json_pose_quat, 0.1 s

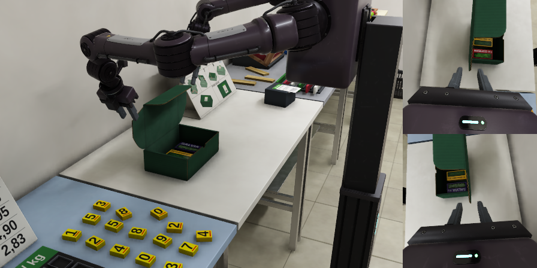R 588 -180 231, -1 51 -86, 100 -1 -2, 36. L 591 214 232, -2 -51 -86, -100 2 2, 36. Base. Camera -213 1346 783, 40 -82 -41, -90 -44 0
{"right": {"position": [0.588, -0.180, 0.231], "rotation": [0.194, -0.686, -0.677, -0.184], "gripper": 0.036}, "left": {"position": [0.591, 0.214, 0.232], "rotation": [0.195, 0.678, -0.685, 0.182], "gripper": 0.036}, "base": [0.000, 0.000, 0.000]}

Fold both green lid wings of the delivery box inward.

{"right": {"position": [0.586, -0.171, 0.216], "rotation": [0.189, -0.684, -0.678, -0.191], "gripper": 0.032}, "left": {"position": [0.588, 0.205, 0.217], "rotation": [0.191, 0.676, -0.686, 0.189], "gripper": 0.032}}
